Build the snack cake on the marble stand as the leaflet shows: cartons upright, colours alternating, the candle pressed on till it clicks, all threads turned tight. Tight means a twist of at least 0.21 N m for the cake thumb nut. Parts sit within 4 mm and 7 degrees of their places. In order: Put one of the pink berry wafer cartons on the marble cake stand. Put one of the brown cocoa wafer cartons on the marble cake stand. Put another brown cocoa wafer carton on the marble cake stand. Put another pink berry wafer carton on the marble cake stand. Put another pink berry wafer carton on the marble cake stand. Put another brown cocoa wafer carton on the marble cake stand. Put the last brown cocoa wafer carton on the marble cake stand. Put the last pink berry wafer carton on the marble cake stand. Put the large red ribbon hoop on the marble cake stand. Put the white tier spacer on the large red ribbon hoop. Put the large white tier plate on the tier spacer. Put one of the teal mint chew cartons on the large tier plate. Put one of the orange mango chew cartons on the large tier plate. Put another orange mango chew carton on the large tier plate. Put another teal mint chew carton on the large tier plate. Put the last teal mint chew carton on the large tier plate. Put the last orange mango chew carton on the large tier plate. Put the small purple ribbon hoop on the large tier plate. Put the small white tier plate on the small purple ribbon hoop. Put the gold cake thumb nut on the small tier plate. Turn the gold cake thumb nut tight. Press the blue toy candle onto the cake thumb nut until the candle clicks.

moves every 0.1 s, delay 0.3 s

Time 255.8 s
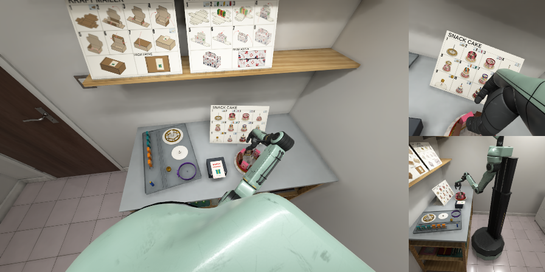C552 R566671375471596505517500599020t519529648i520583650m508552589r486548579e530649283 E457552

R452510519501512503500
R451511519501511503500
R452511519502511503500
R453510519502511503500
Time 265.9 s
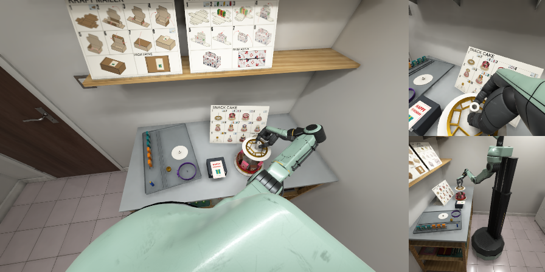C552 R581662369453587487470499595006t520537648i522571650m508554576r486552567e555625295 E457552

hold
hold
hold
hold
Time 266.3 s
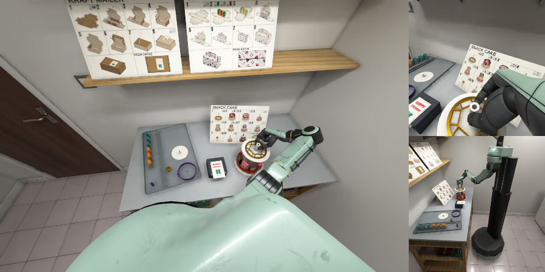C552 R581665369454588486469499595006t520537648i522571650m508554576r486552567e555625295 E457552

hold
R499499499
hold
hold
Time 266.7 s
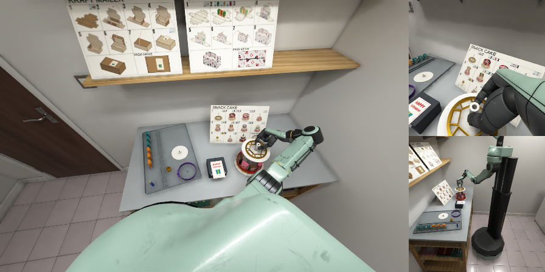C552 R581665369454588486470499595006t520537648i522571650m508554576r486552567e555625295 E457552

hold
R501516500
R501531500
R500535500500500501500
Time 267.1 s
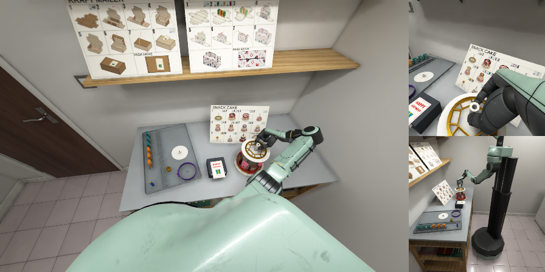C552 R581665369454588486470499595006t520537648i522571650m508554576r486552567e555626295 E457552

R500530500
R500524500
R500518500
R500512500t503518495i502484495
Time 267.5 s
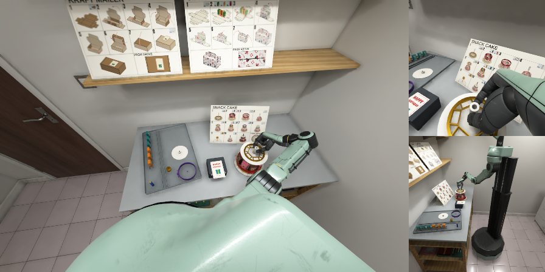C552 R581675369453587486469499595006t520537648i522571650m508554576r486552567e555625295 E457552

R500509500
hold
hold
R500501499
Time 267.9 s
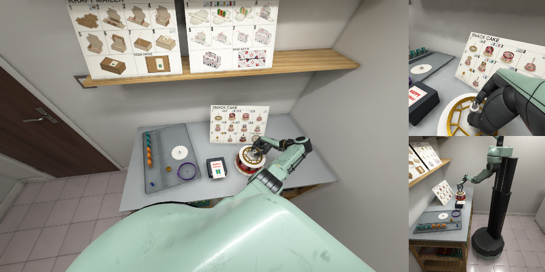C552 R581684369453587486469499595006t520537648i521571650m508554576r486552567e556624296 E457552

hold
Rt501513497i502487496
Rt501504499i501496499
Rt500499500i500501500
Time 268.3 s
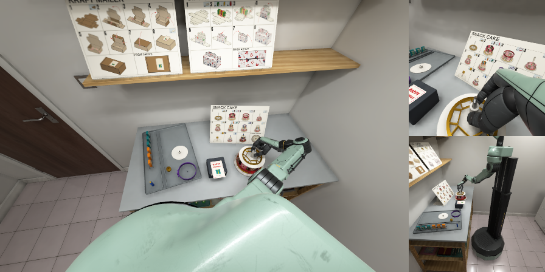C552 R581685369453587486469499595006t521538648i521571650m508554576r486552567e556624296 E457552

hold
Ri500501500
Rt500499500
Rt500497500i499503500
Rt499493500i498509499m500500502r500498504
Rt499493500m500497505r500497507
Rt499497500i499505500m500499508r500497508
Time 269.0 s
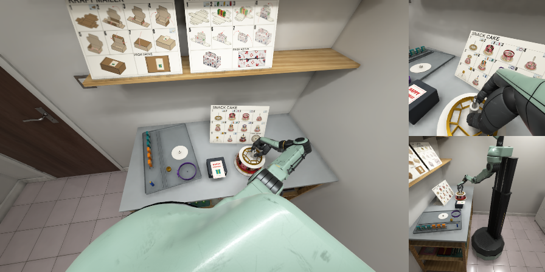C552 R581686369453587486469499595009t521536649i521573651m508554576r486552567e556624296 E457552

Ri500501500m500500505r500499507
Rt500502500m500500503r500500505
Rm500500503r500500503
Rr500500502
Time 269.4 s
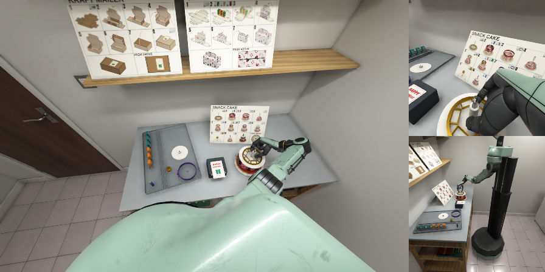C552 R581686369453587486469499595019t520529649i520582650m508551581r486549574e556624296 E457552

Rm500500503
R500497500t500501500i500499500m499501504
R500485500
R499472500t500505499i501496499m500501501r500500499
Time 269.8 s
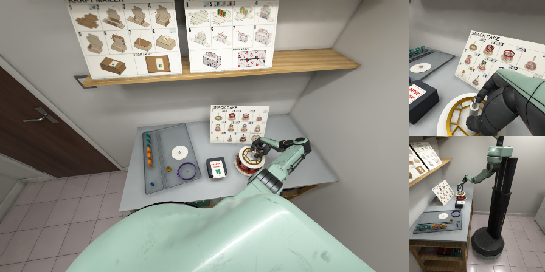C552 R581686369453587486469499595017t520531649i520582650m508552586r486549579e556624296 E457552

R493464502500498499500t500501500i500499500m500500501r500500501
R484464504501496498500
R469476509502493495500t500505499i500495499m500500499r500500499
R455490513502490493500t499500500i500499500m500501500r500500499
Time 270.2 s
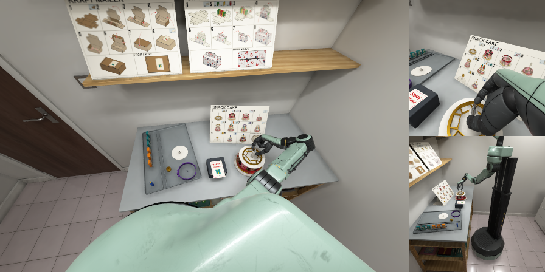C552 R581677369454588486469499595014t520533648i521580649m508553589r486549579e555625295 E457552

R448497516502488492500
R448499516503488492500t500505499i500495499m500500499r500500499
R449499515504488492500t500500501i499500500m500500501r500500501
R449499513504488492500t500501500i500499500m500499500r500500501
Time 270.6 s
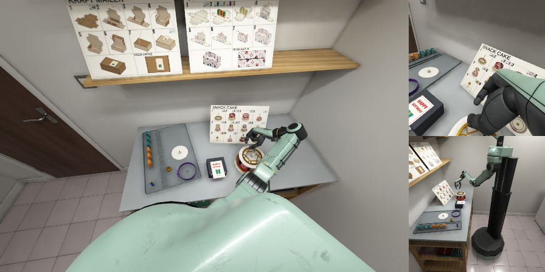C552 R566668373464592484458499591012t520535648i521578650m508553589r486549579e546632296 E457552

R449499513504489492500t501507499i501494499m500500498r500500498
R448500515505489493500t500501500i500501500m500500501r500500501
R448500515505488493500t500497501m500500501r500500501
R449500514505488493500i499504501
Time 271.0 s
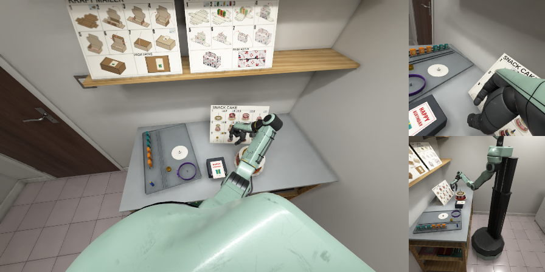C552 R544668380480597485442501582010t519536648i521577649m508552589r486549580e532639299 E457552

R450500514506489493500
R450501513507489494500t500499500
R449501513507488494500
R449500513507489494500
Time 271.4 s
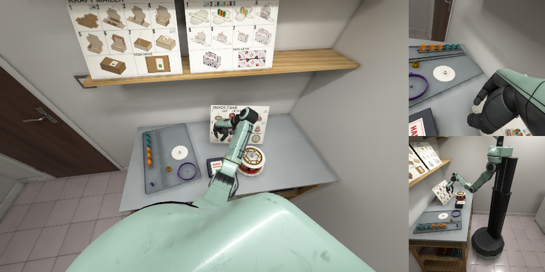C552 R522668387494599490429503570011t520535649i521578650m508552590r486549580e520643301 E457552

R449501513508489494500
R450502513508489495500
R451501513508489495500
R451501513508489495500
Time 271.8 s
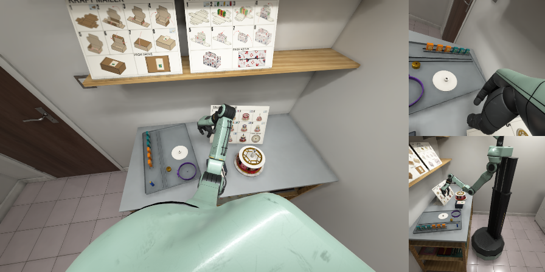C552 R500669393505600501418504557011t520535649i520578650m508552589r486549580e508645303 E457552

R450502513508489496500
R450502512509489496500
R451502512509489496500
R451502513509489497500
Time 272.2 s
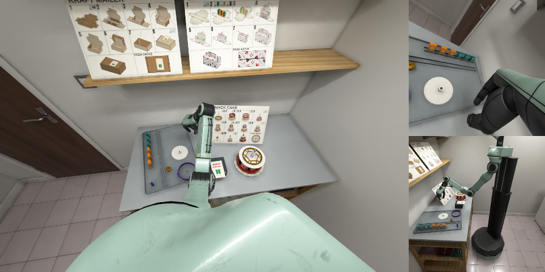C552 R478669400512598514410505543011t520535649i520578650m508552589r486549580e497645304 E457552

R451503513510489498500
R451503513510489498500
R452503513510489498500
R452503513510489498500
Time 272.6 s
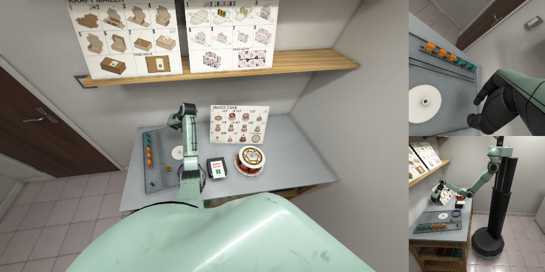C552 R456670406515595529404506528011t520535649i520578650m508552589r486549580e487644306 E457552

R452503512510489499500
R452503513510489500500
R452504513510489500500
R452504513510489500500
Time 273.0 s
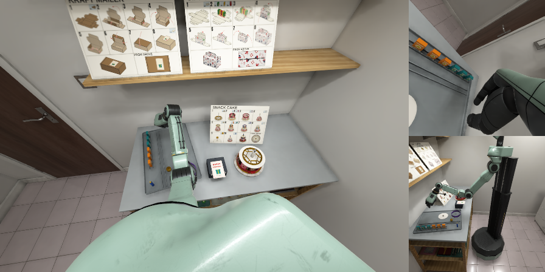C552 R434672412512589544401507512011t520535649i520578650m508552589r486549580e478641307 E457552

R453505513510489501500
R453505513510489501500
R455506513510489501500
R457507512509490502500
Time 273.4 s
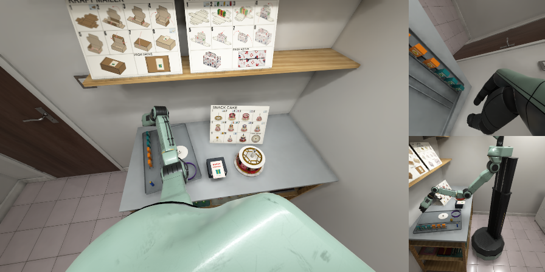C552 R412673419504581558400508496011t520535649i520578650m508552589r486549580e470637311 E457552

R464509511508492503500
R472509509506493502500
R485506504504496501500
hold
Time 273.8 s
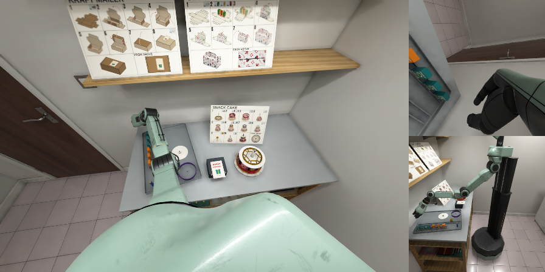C552 R391676425493573569402508482011t520535649i520578650m508552589r486549580e461628316 E457552

R502500500500500501500
hold
hold
hold
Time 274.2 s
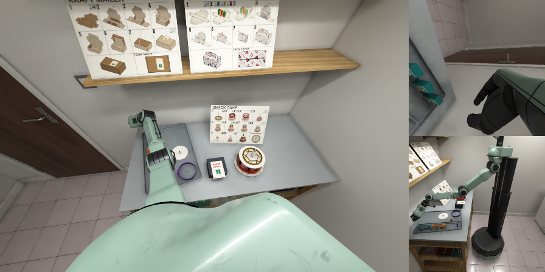C552 R385678426489569572403508478011t520535649i520578650m508552589r486549580e457623318 E457552

hold
R500500501
hold
R501500501
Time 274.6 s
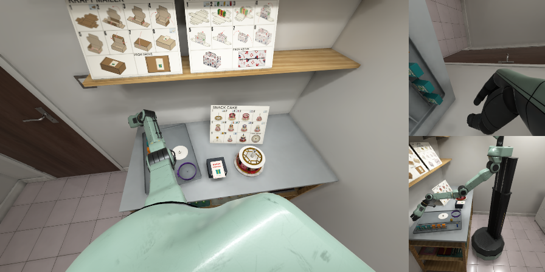C552 R386678426489569571403507478011t520535649i520578650m508552589r486549580e457623319 E457552

hold
R500500500
hold
R500502500
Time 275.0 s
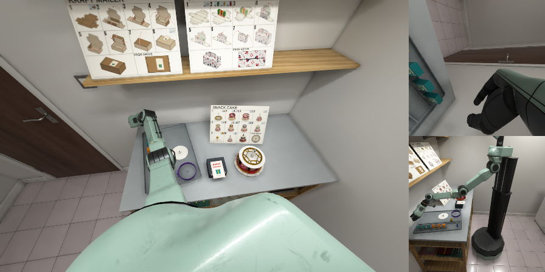C552 R386678427489569571403507478011t520535649i520578650m508552589r486549580e457622319 E457552

R500508500e500508500
R500516500e500518500
R500523499e500522500
R499526500e500519501
R500524500e500518501
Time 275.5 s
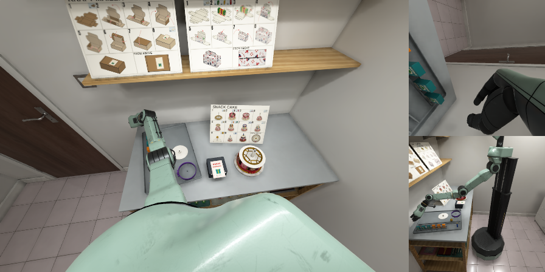C552 R386678427489569571403507478011t520535649i520578650m508552589r486549580e457621319 E457552

R500519500e500519500
R500518500e500519500
R500519500e500520500
R500518500e500521500
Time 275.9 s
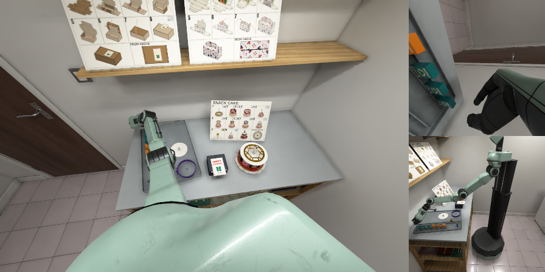C552 R386680427489569571403507478011t520535649i520578650m508552589r486549580e457621319 E457552

R500514500e501522499
R500507500e501515499
hold
hold
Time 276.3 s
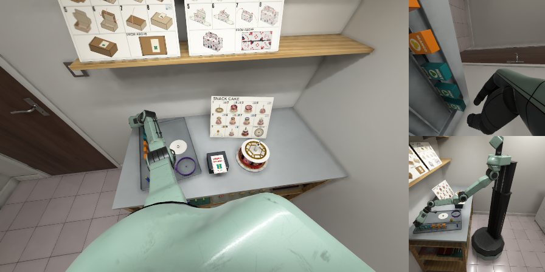C552 R386679427489569571403508478011t520535649i520578650m508552589r486549580e457621319 E457552

hold
hold
R500510499
R500519498500499500500
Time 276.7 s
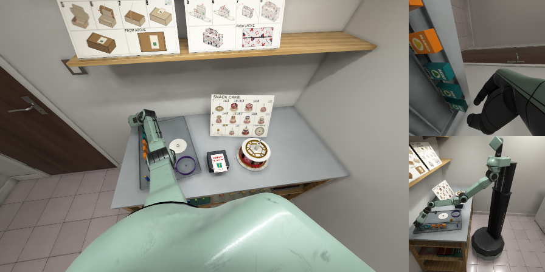C552 R386678427489569571403507478011t520535649i520578650m508552589r486549580e457622319 E457552

R499519499
R500514500
R500507500
hold
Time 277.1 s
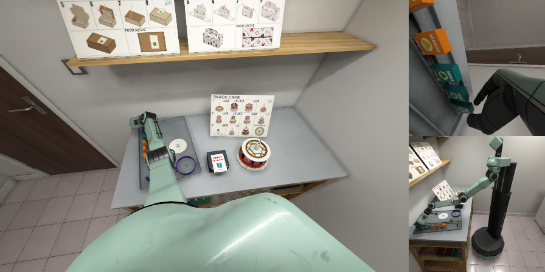C552 R386683426489569571403508477011t520535649i520578650m508552589r486549580e457622320 E457552

hold
hold
hold
hold
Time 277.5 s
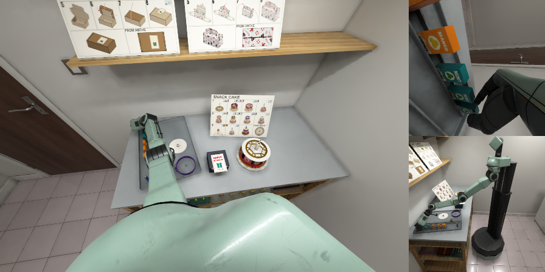C552 R385686427488569571403507477011t520535649i520578650m508552589r486549580e456620321 E457552

Rt500504500i500497500
Rt500506500i501496500
Ri501495500
Rt500505500i501496500
Rt500505500i500496500
Rt500502499i500498499
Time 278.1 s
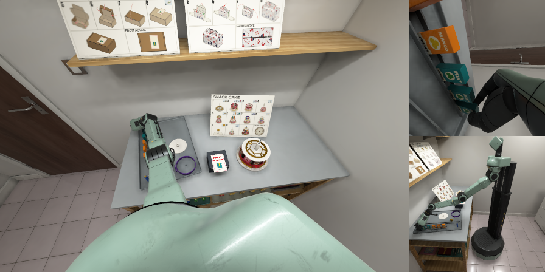C552 R386686427488569571403507477005t520539649i521575650m508552589r486549580e456620321 E457552

Rt501505498i501494498m500500498r500500498
Rt501509497i501490497m500499496r500500496
R503495500500501500500
R508487500500504500500t501510497m500500496r500500496
